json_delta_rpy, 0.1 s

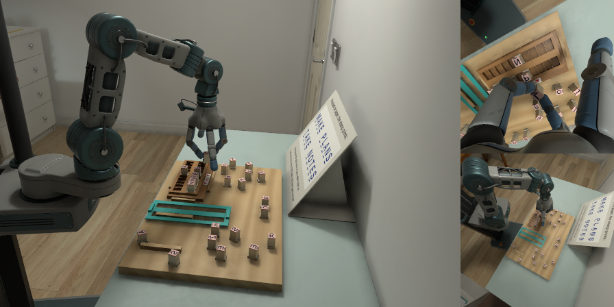R 506 100 115, 1 0 -100, 99 11 1, 16, tips 0 -18 157, 121 0 141, 0 17 157, -121 0 141. Base. Camera 427 -978 635, 13 89 -43, 99 -12 3

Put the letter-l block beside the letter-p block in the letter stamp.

{"arm": {"position": {"x": -6.8, "y": 2.8, "z": -0.9}, "rotation": {"roll": -0.1, "pitch": -0.2, "yaw": -4.9}, "grip": 0.08}}
